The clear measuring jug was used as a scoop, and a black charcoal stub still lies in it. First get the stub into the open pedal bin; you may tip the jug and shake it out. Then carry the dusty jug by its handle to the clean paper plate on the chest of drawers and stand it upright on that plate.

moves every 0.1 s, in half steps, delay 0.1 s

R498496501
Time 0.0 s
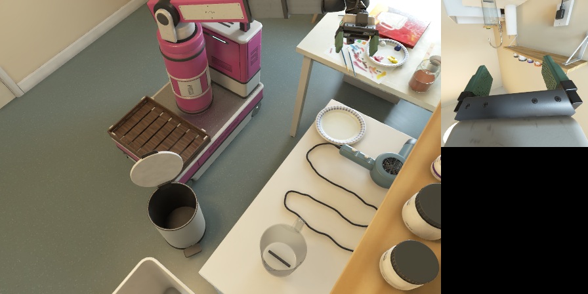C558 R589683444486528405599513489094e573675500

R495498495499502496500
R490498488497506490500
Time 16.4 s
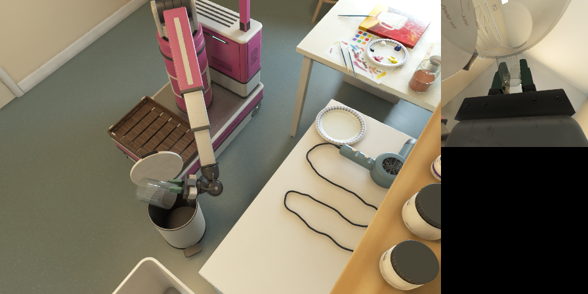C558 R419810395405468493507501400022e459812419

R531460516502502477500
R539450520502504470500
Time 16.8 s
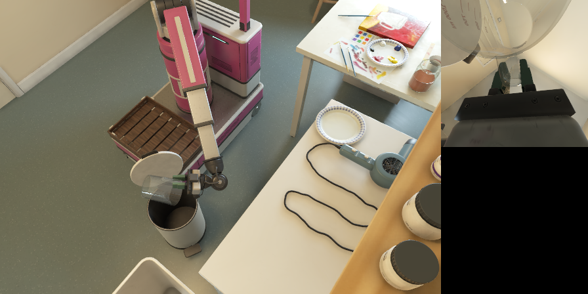C558 R424803398402483494505501400022e466799422

R553438525501504460500
R553436525499504461500
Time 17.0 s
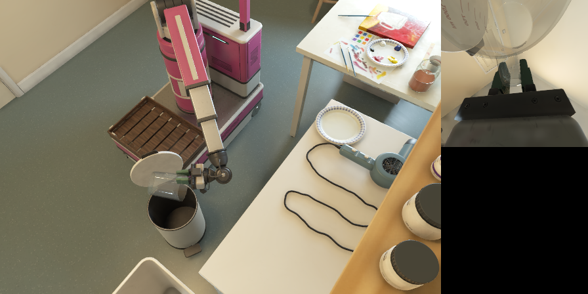C558 R430798400400497496504501400022e471788424

R555438526499504461500
R553438527499504461500
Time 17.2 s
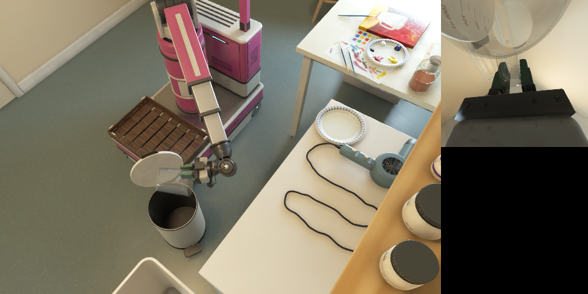C558 R435792402401511497503501400022e476776426

R555438526501504460500
R555436526499504461500
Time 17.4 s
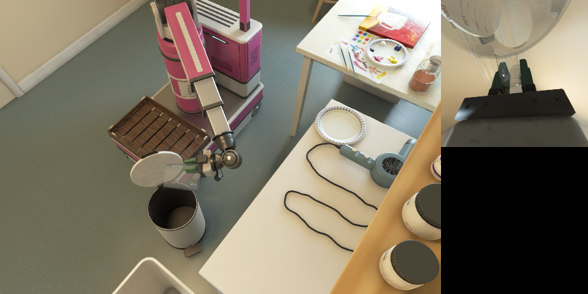C558 R441786405403526499501501400022e479765428

R557436526499506461500
R557436526499506461500
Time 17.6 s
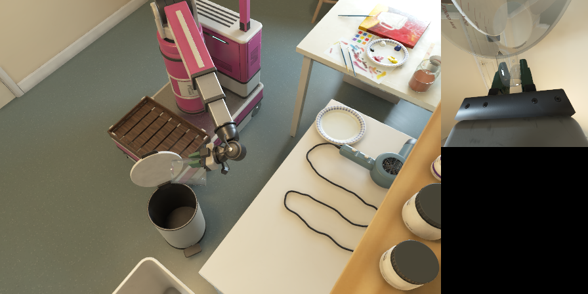C558 R447780408408539500500501400022e482754430

R556436524499504461500
R557436526498504461500
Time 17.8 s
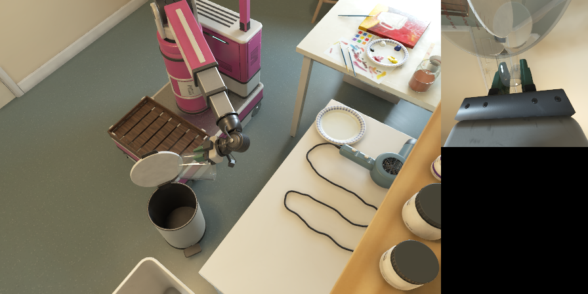C558 R453773410415552502498501400022e484743432

R557436526498506461500
R559434525499506459500
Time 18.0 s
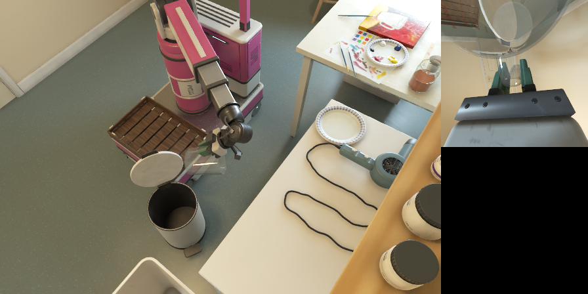C558 R459767413423563503497501400022e486733435

R559434525497506459500
R561432525497506459500
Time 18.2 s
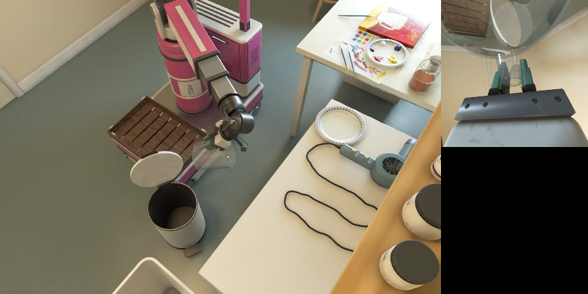C558 R465761416433574504495501400022e487723437

R563432526498506461500
R565430526497506459500
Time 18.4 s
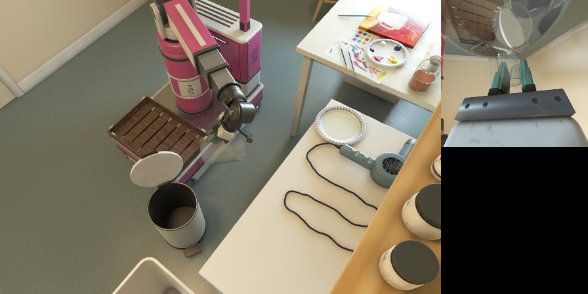C558 R472754418444583504494501400022e488714439

R565428526495508460500
R565426526495508460500
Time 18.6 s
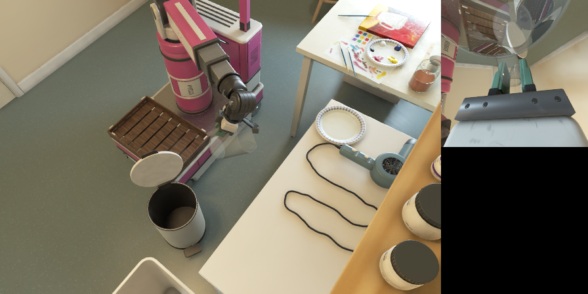C558 R479747421456590504492501400022e488705442

R569424524495508460500
R571422526495510460500
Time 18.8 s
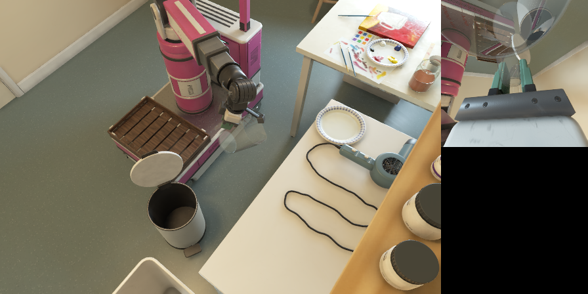C558 R486740424469595504489500401022e489697444

R574420527495510460500
R578418526493512460500
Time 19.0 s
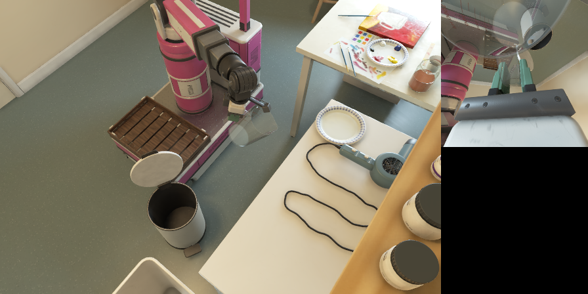C558 R493733426483599502487500401022e489689447

R584418525491512461500
R589422523491514461500
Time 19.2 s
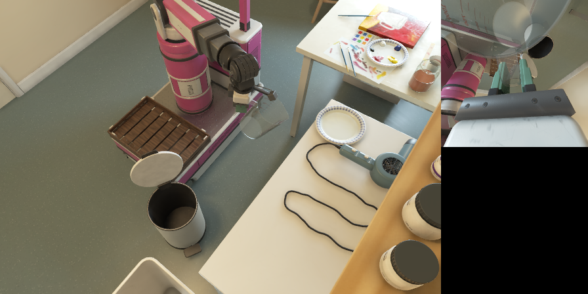C558 R501725429497600501483500401022e490682450

R597432521492516463500
R606442516492520465500
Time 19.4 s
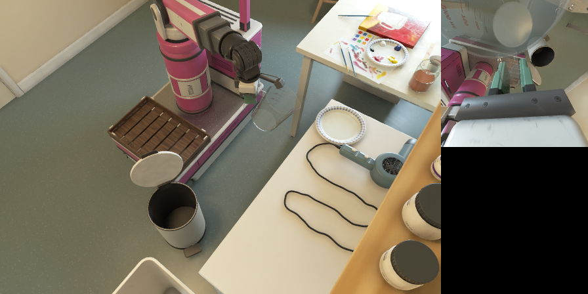C558 R510717432510599497479499402022e493675454

R615456512491522469500
R618472507491522474500
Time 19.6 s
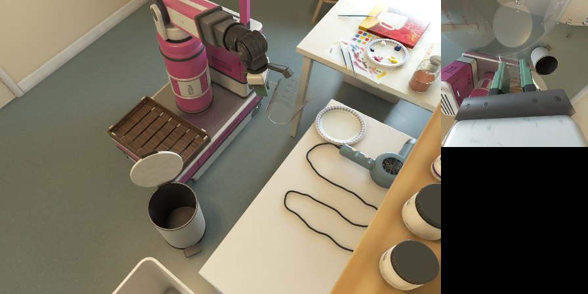C558 R521711434521597494473500404022e497671457

R621488502492522477500
R620500498493524481500
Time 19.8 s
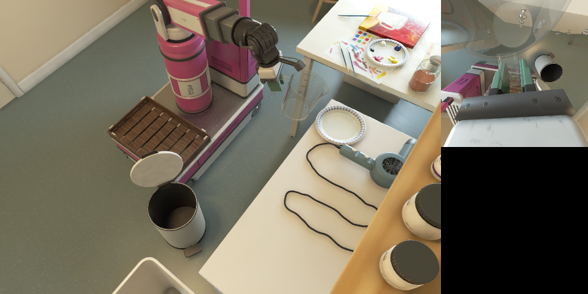C558 R533708435529595489465499406022e504670460

R619514494494524485500
R613524489492522488500
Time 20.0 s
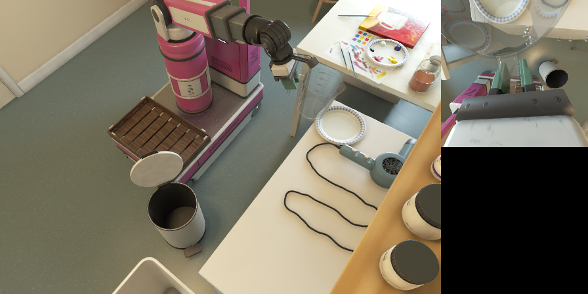C558 R545708435534592484458500409022e513670462

R600536485495518491500
R578544482496512493500
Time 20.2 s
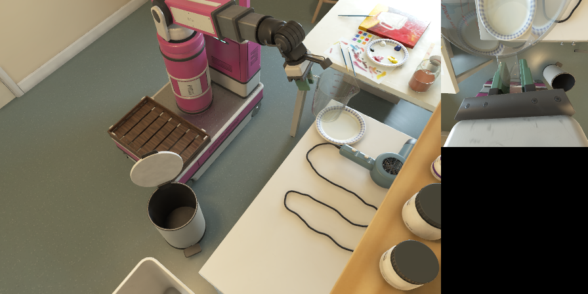C558 R557710435537591479451500413022e522673463

R551542482497508497500
R529534484
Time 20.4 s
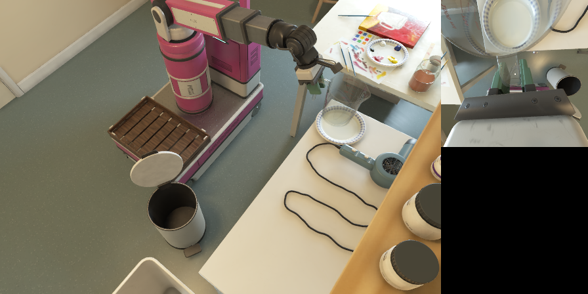C558 R566715433538590476447500415022e529677462

R511518489499502498500
hold
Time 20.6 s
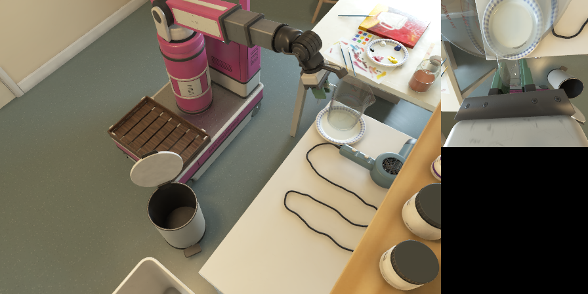C558 R569719431537589475446499416022e533681461

hold
R496496501
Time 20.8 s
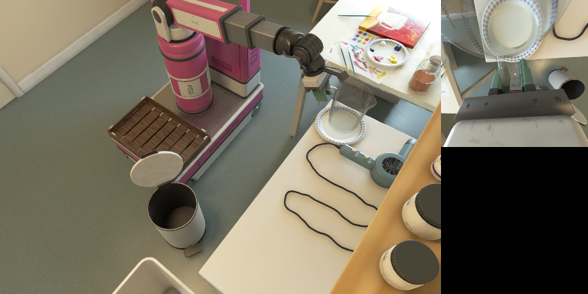C558 R570720431538589475446500416022e533682460

hold
hold
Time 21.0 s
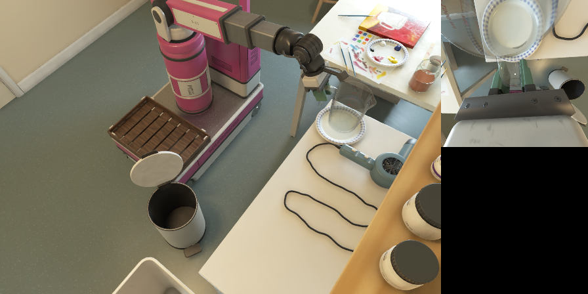C558 R570720431538589475446500416022e533682461

hold
R498496499499500498500
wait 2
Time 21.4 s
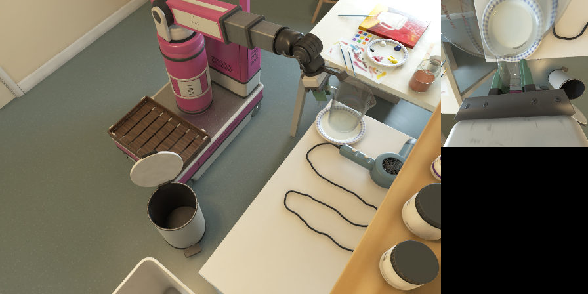C558 R570720431538589475446500416022e533682461

hold
R493510506
R491524513
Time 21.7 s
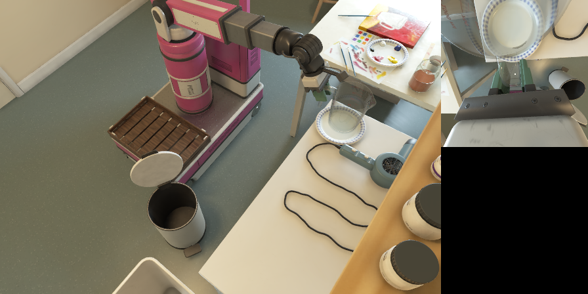C558 R570720431538589475446500416022e533682460

R491532511
R495528505
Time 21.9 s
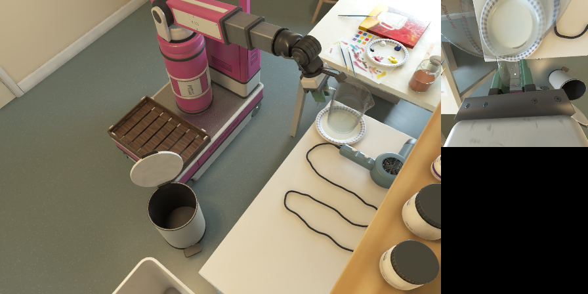C558 R569723432538589475446500416022e532684462

R498520501
R498510501
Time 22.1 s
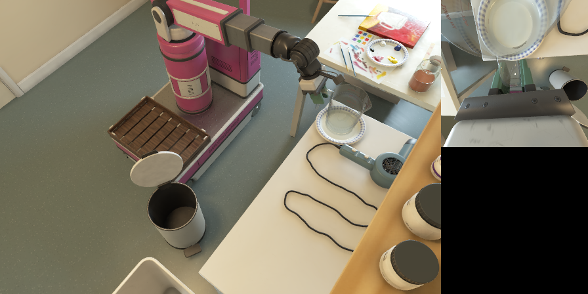C558 R568726433538589475446500416022e532687462

R498502501
hold
